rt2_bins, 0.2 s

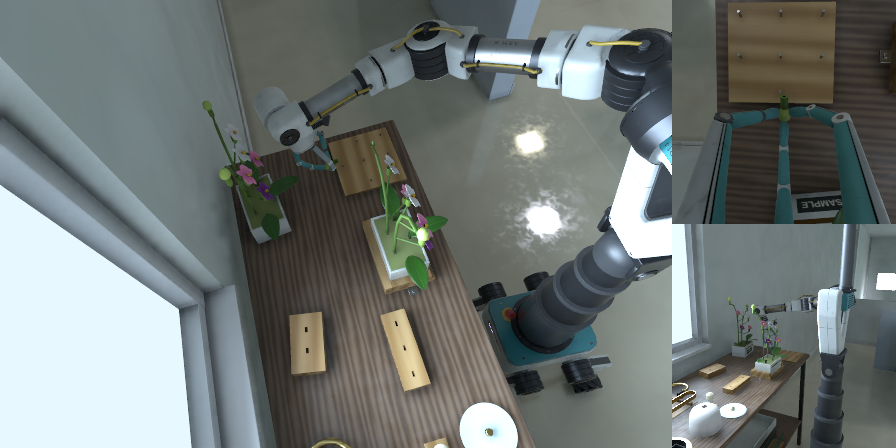R 574 -480 54, -32 -5 -95, 41 89 -18, 15, tips 0 -14 199, 13 8 200, -11 6 199. Base. Camera 587 269 1079, 0 -48 -88, -98 19 -10

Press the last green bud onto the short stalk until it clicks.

0 130 128 134 128 128 128 254 128 128 128 128 128 128 128 128 128 128 128 128
